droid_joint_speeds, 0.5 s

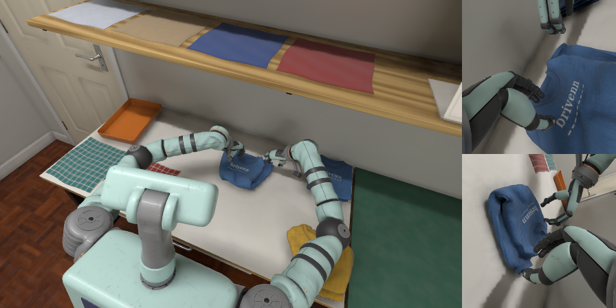R joints 83 45 -46 67 117 -78 -43, 688 -129 887, 34 0 -94, 2 100 1, 32, tips 13 17 104, 17 62 105, 4 62 105. L joints 86 38 -56 80 77 -78 55, 667 37 864, 4 1 -100, -89 45 -3, 34, tips 13 -16 105, 18 -62 105, 4 -63 105. Torso joints 145. Base. Camera 4 -168 1641, 64 22 -74, 38 -92 5

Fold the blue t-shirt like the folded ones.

[0.03, -0.06, -0.02, -0.06, -0.06, 0.04, 0.00, 0.60, 0.000, 0.000, 0.000, 0.000, 0.000, 0.000, 0.000, 0.000, 0.000, -0.11, 0.16, 0.15, -0.01, 0.22, 0.32, -1.03, 0.59, 0.000, 0.000, 0.002, 0.000, -0.003, 0.001, 0.000, 0.003, 0.000, 0.000, 0.000, 0.000, 0.000]
